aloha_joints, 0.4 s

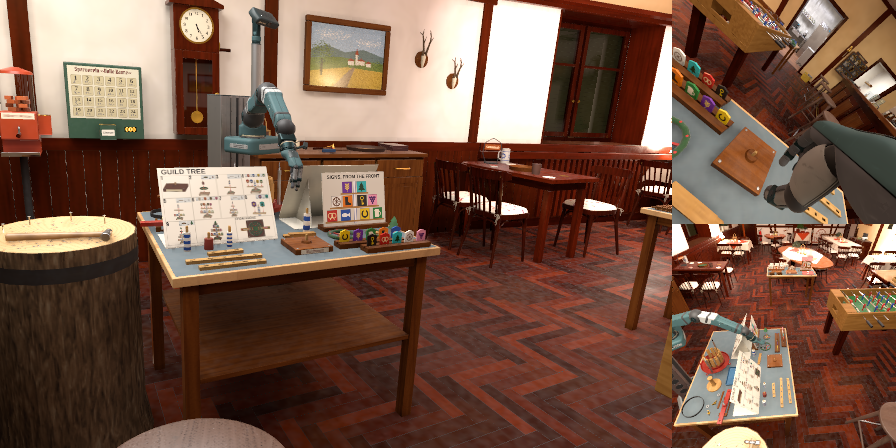R joints 41 64 54 26 -2, 650 -487 984, -2 -1 -100, 78 -63 -1, 19, tips 15 23 124, 15 71 125, 6 43 74. Torso joints 724. Base. Camera 1666 -2026 1311, -46 85 -25, 87 48 5
[0.708, 1.115, 0.934, 0.454, -0.033, 0.20, 0.015, 0.023, 0.124, 0.015, 0.071, 0.125, 0.006, 0.043, 0.074, 0.724, 0.000, 0.000, 0.000]

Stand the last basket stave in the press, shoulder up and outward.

[0.710, 1.232, 0.992, 0.272, -0.035, 0.20, 0.015, 0.023, 0.124, 0.015, 0.071, 0.125, 0.006, 0.044, 0.074, 0.724, 0.000, 0.000, 0.000]
